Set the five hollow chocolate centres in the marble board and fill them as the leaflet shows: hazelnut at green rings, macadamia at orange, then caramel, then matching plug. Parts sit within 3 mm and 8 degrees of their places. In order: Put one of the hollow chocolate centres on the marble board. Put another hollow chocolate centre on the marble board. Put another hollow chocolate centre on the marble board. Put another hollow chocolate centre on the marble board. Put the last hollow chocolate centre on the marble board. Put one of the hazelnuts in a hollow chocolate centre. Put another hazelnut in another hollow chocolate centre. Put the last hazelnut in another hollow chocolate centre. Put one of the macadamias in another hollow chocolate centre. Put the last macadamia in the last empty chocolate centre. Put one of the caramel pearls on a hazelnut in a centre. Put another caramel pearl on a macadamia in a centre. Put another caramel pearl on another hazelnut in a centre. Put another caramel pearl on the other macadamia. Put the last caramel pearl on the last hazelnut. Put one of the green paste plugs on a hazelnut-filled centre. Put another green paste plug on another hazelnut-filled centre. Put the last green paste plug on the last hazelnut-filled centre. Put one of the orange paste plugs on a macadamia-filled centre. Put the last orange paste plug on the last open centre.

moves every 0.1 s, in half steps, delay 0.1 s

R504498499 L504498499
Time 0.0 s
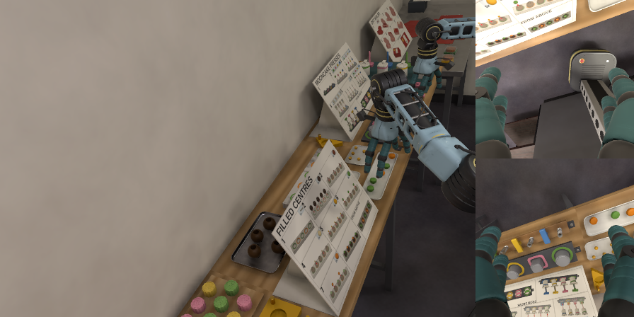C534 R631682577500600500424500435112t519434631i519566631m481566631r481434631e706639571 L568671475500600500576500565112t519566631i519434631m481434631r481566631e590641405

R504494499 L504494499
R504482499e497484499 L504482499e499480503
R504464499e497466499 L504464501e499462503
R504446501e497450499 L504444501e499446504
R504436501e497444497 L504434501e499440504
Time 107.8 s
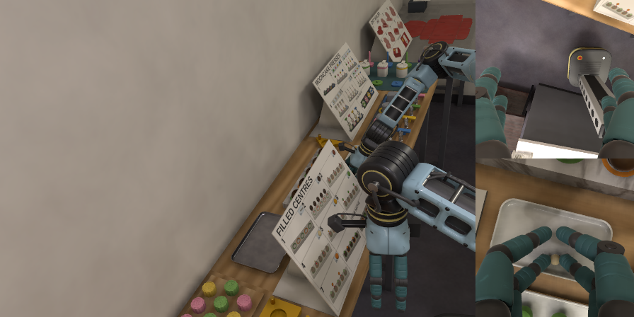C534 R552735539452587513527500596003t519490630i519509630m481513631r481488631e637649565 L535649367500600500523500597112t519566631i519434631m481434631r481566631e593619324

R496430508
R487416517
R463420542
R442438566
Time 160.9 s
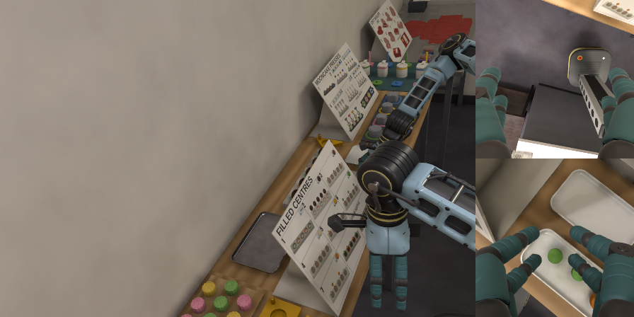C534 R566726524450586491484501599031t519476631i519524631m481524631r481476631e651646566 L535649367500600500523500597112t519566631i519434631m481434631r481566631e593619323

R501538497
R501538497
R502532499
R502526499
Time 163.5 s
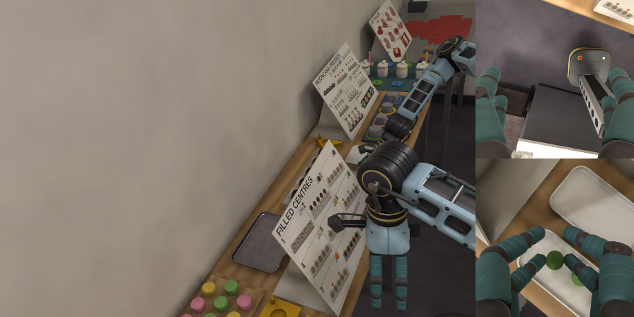C534 R564725524451587492483500599019t519482631i519517631m481518631r481482631e650646566 L535649367500600500523500597112t519566631i519434631m481434631r481566631e593619323

R403448520500484500500
R379470522500480500500
R367484519500476500500r500503500
R365492512501476502500m500497499
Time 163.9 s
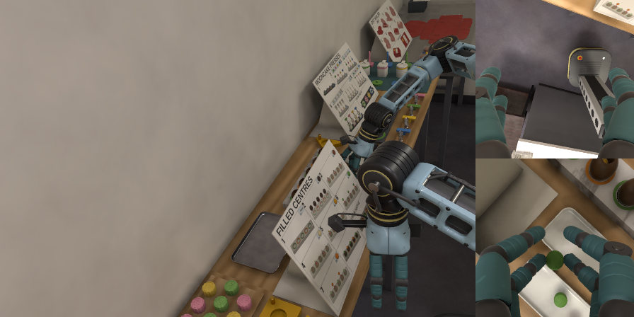C534 R546719527453587487473500596019t519482631i519517631m481518632r481482632e638647565 L535649367500600500523500597112t519566631i519434631m481434631r481566631e593619324

R366496503501476502500r500503499
R368498491501476502500
R368496483501476502500
R372498476499478503500m500497499
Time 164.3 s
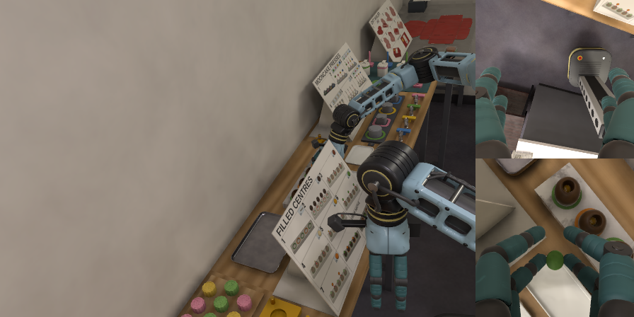C534 R524719527455587480459500591019t519482631i519517631m481518631r481483631e620651558 L535649367500600500523500597112t519566631i519434631m481434631r481566631e593619323

R379498471499482503500
R398500473501488502500
R419500479m500497499r500503499
R451500487
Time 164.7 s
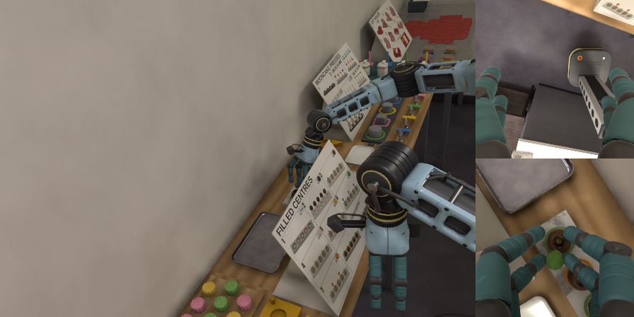C534 R505719522457587475451501587019t519482631i519517631m481518631r481483631e603654546 L535649367500600500523500597112t519566631i519434631m481434631r481566631e594619323

R478500492501500504500
Rm500496499
R503500501501500502500
hold
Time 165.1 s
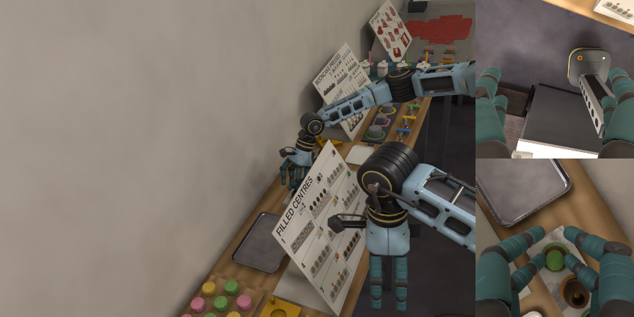C534 R502718521456587475451500587019t519482631i519517631m481517631r481483631e601654543 L535649367500600500523500597112t519566631i519434631m481434631r481566631e594619323

hold
hold
R505510503
R508518504r500503499
R508526506
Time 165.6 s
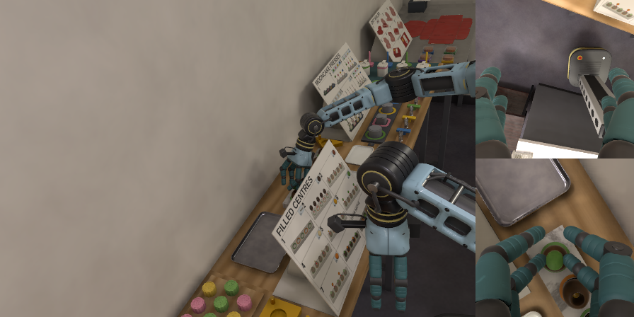C534 R502719522457587475451500587019t519482631i519517631m481517631r481483631e601655543 L535649367500600500523500597112t519566631i519434631m481434631r481566631e594619323

R506526504r500503499
R505522503r500503498
R504516501
R504510501
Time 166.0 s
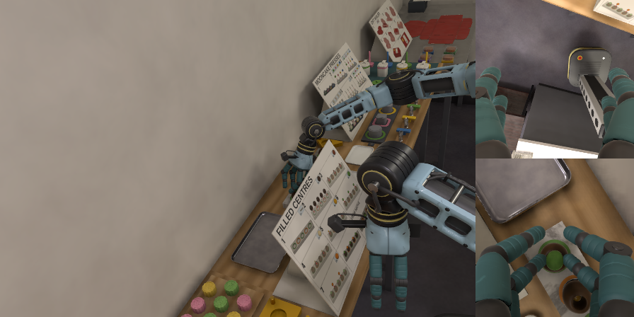C534 R503724522457587475451500587019t519482631i519517631m481517631r481483631e601656542 L535649367500600500523500597112t519566631i519434631m481434631r481566631e594619323

hold
hold
hold
hold
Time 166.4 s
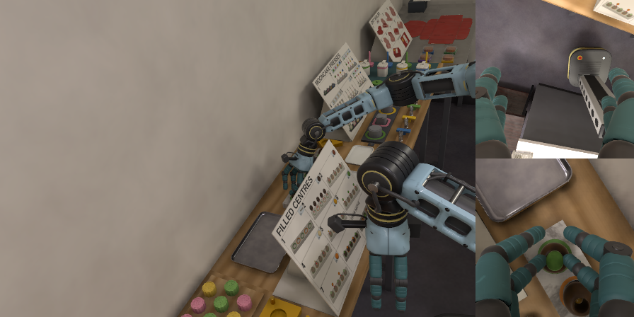C534 R503725522456587475451500587019t519482631i519517631m481517631r481483630e601657542 L535649367500600500523500597112t519566631i519434631m481434631r481566631e594619323

Rr500503500
Rt500494500i500506500m500504499r500497500
Ri500507500m500506499r500495500
Rm500507499r500494500
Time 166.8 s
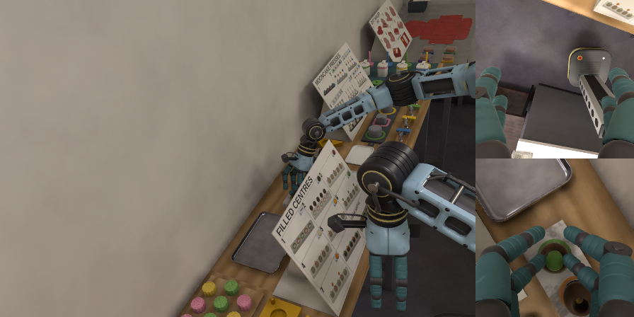C534 R503725522457587475451500587024t519480631i519520631m481518631r481481631e601657542 L535649367500600500523500597112t519566631i519434631m481434631r481566631e593619323

Rm500505500
hold
Rm500501501
hold
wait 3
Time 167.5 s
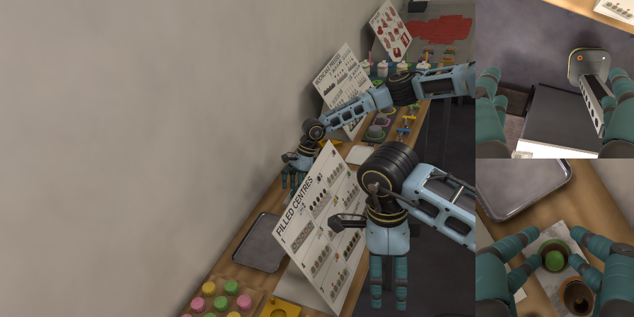C534 R503725522457587475451500587032t519476631i519524631m481524631r481476631e601657542 L535649367500600500523500597112t519566631i519434631m481434631r481566631e594619323

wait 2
R513482502
R529468505500502500500
R558464510500508500500
R589470514500516500500
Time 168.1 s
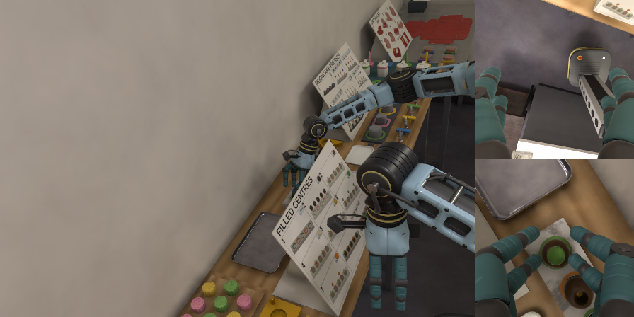C534 R506721523456587476452500588032t519476631i519524631m481524631r481476631e605655547 L535649367500600500523500597112t519566631i519434631m481434631r481566631e594619323

R616480518500524500500e596466579
R630488522500530500500
R636496522497534499500
R638498521497538499500
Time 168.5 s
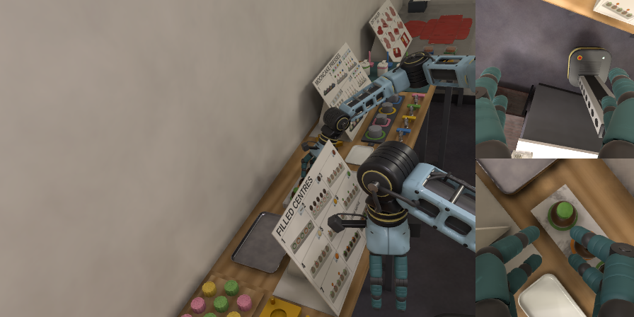C534 R526718526452586484467499594032t519476631i519524631m481524631r481476631e622649560 L535649367500600500523500597112t519566631i519434631m481434631r481566631e594619323

R638500521497540499500
R638500521499540498500
R638502521499540498500
R638504521499538498500
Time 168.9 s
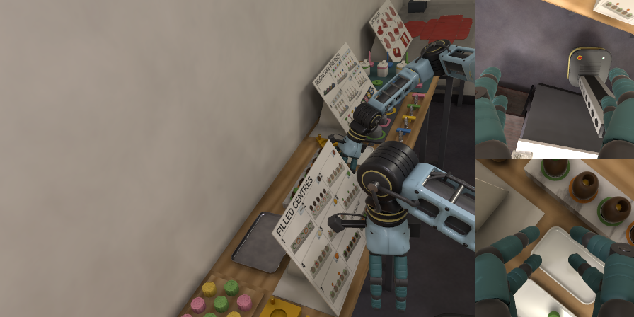C534 R548719530450586495489499599032t519476631i519524631m481524631r481476631e641646566 L535649367500600500523500597112t519566631i519434631m481434631r481566631e593619323

R632512521499534498500
R621522521499528498500
R591536514499520498500
R560544509499514498500
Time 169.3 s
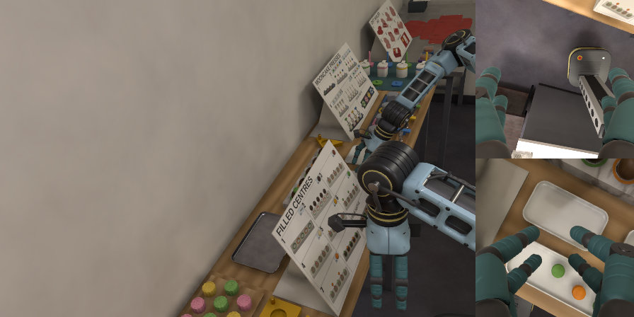C534 R568722534450586503506500600032t519476631i519524631m481524631r481476631e656642566 L535649367500600500523500597112t519566631i519434631m481434631r481566631e593619324

R530536502
R513520502
hold
hold
